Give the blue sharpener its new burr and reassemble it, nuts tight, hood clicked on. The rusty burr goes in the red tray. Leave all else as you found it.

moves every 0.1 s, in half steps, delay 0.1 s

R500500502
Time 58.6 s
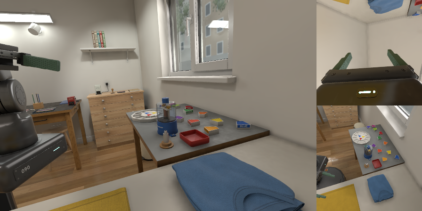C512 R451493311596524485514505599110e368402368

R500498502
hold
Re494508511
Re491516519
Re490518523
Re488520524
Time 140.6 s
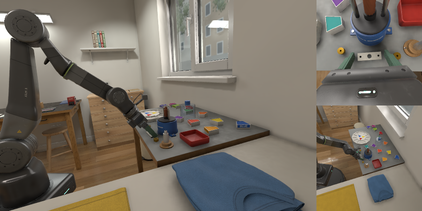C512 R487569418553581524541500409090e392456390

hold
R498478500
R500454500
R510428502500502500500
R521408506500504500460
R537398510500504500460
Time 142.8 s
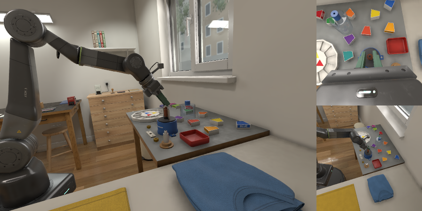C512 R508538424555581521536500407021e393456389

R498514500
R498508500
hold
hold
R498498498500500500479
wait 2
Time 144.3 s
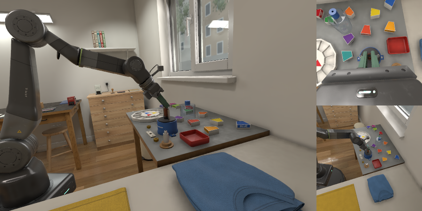C512 R507538424555581521536500407011e392456389

R501432494499500508500
R506418487493500515500
R516414476490500525500
R533442461490500527500
R547484447492500527500
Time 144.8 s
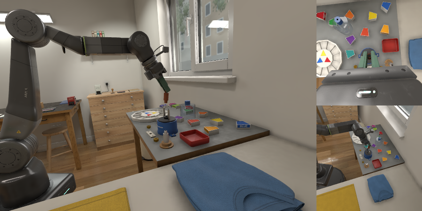C512 R511519419541590515536500407011e398457389

R555530438489500529500
R557562436487500530500
R553582438487500532500
R548588443487500532500
R541586448489500529500
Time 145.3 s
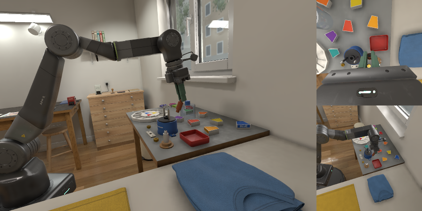C512 R527538401509600504536500407011e427472392

R536578455490502523500
R526558468494500513500
R515538482497500506500
R506516491
hold
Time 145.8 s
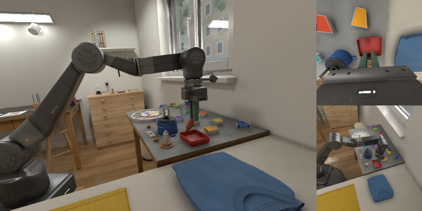C512 R533550395500600500535500406011e440484392

hold
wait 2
R498520500500500500505
R496540499
R498542500
R500530500
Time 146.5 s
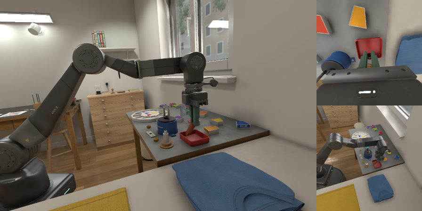C512 R533557395500600500535500406011e441484392

R508524503
R513520504
R515522505
R513522504502500500505
R510522504
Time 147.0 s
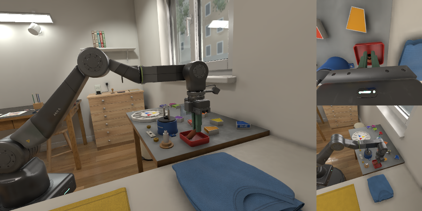C512 R536562396500600500535500406011e445489393

R508520503500500498517
hold
hold
hold
hold
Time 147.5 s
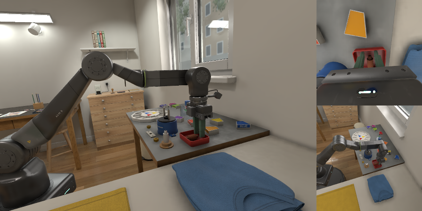C512 R537566397500600500535500406028e446490393

hold
R498478498
R496458497
R483456495503500496500
R467464491504500488493
R448468485508500475500
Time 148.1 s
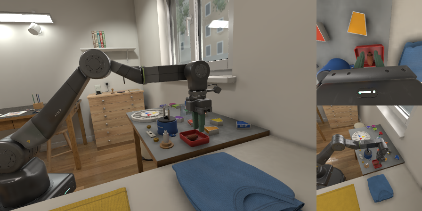C512 R535559396502600501535500406028e440484392

R434470481514500464500
R425472478517500456500
R420474479518500454500
R420478481517500456500
R426480480515500460500
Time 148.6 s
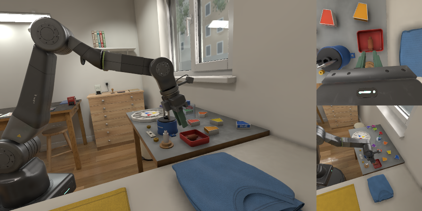C512 R517551391538591515536500407021e406459383

R442484482510500473500
R457488489504500487500
R477496494
R490498496500500498500
hold
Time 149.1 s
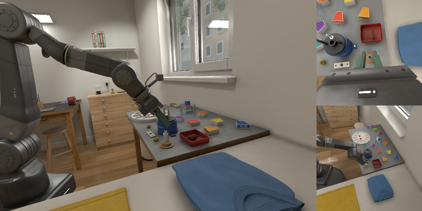C512 R505548388554582520535500406021e392455380

hold
hold
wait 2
R498512502
R498524502
R498526502
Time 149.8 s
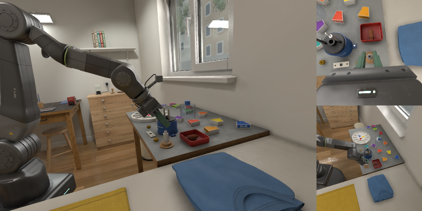C512 R505551388554582520535500406021e393455380

R498522500
R498518500
R498514500
R498508500
hold
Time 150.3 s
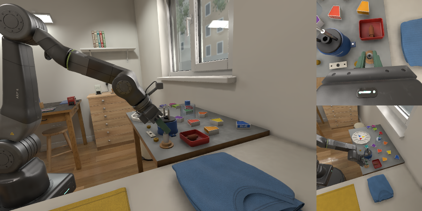C512 R505556388554582520535500406021e396456380

hold
R498498500500500500479
hold
hold
hold
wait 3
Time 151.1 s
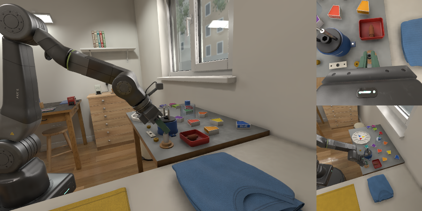C512 R505556388554582520535500406011e396456380

hold
R500482500
R499460504
R499436520
R502418537
R503406555
R503402567
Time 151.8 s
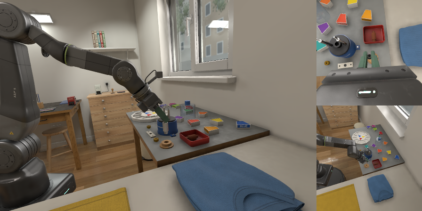C512 R505538396554582520535500406011e388454381

R503406580
R504418588
R506448588
R507486582
R504536561
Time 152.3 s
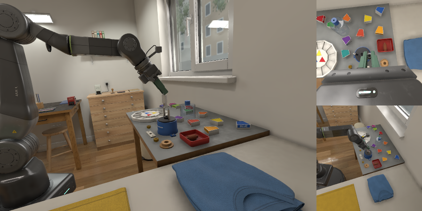C512 R507522418554582520535500406011e387454386

R502568539
R499568516
R497548504
R498524500
hold
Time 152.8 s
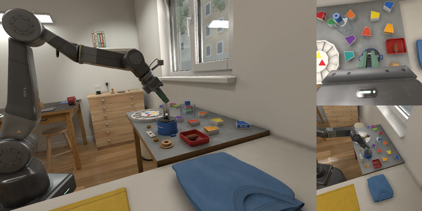C512 R507536424554582520535500406011e392455389

R498498498
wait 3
R498500498
R498504498
R498508500
R498510500
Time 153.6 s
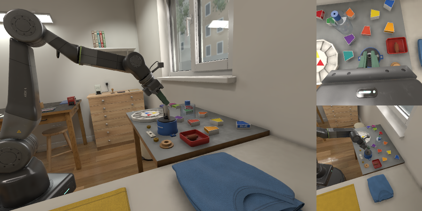C512 R507537424554582520535500406011e392456389

R498510500
R498510498
R498510498
R498510498
R498506500
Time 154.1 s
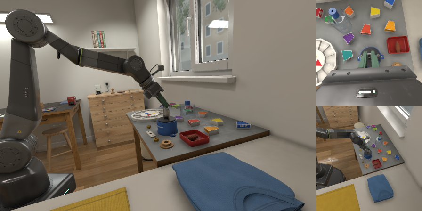C512 R507540424554582520535500406011e394456390

R498502500
hold
hold
R498500500500500502510
hold
hold
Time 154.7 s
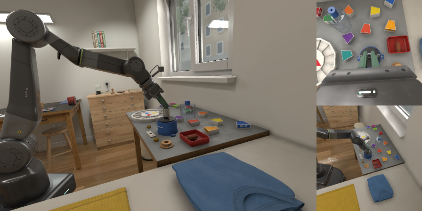C512 R507541424554582520535500406011e394456390

hold
hold
hold
hold
hold
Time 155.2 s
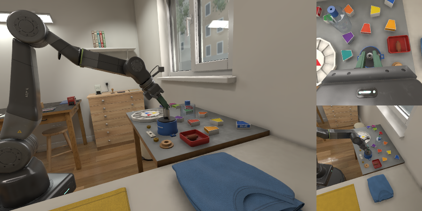C512 R507541424553582520535500406021e394456390

hold
R498478498
R496462497
R481474493500498500500
R461502488500498500540
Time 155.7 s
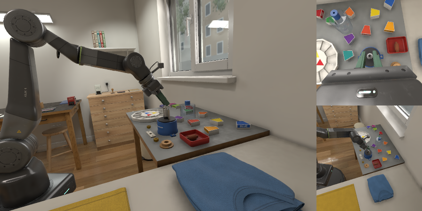C512 R505536423553582521536500407021e391455388

R442538482500496500540
R433568479500494500540
R434588479500494502540
R442590480500494502540
R461572488500494502540
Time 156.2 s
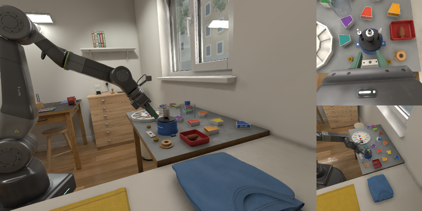C512 R490554418552582523540500409061e386454386

R481548493500498502529
R492524497500500500500
R496508499
hold
hold
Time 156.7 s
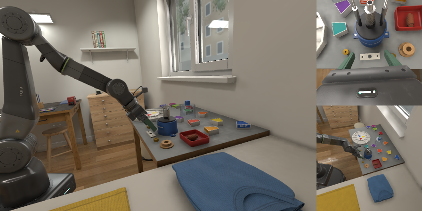C512 R487561418551583523541500409090e387454387

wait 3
R500512498
R500524498
R500528500
R498524500
R498520498
